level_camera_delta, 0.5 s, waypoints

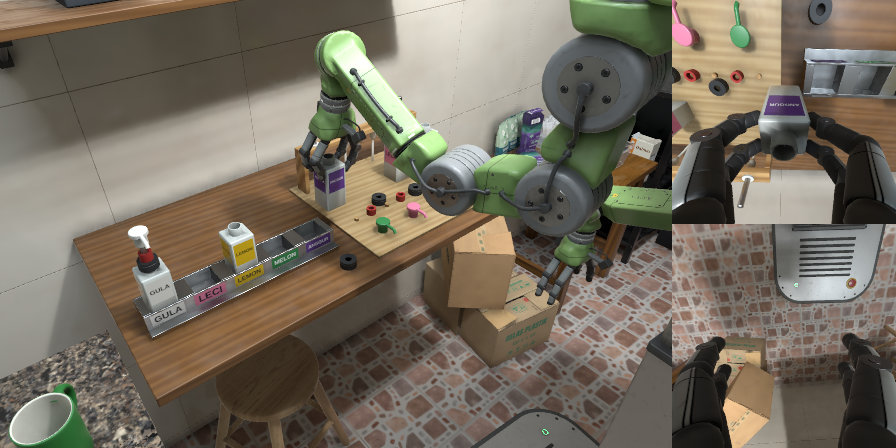R 552 872 929, 0 100 0, -85 0 -53, 126, tips 18 -74 147, 18 74 147, -18 74 147, -18 -74 147. L -33 511 932, -12 98 17, -80 0 -60, 45, tips 18 30 146, 18 -31 146, -18 -31 146, -18 31 146. Base. Camera 1584, -2 58 81, 100 3 0

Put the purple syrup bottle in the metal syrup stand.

R500500500500500500500 L456507431499500500485t500473490i500540484m500538484r500461484 B500500500
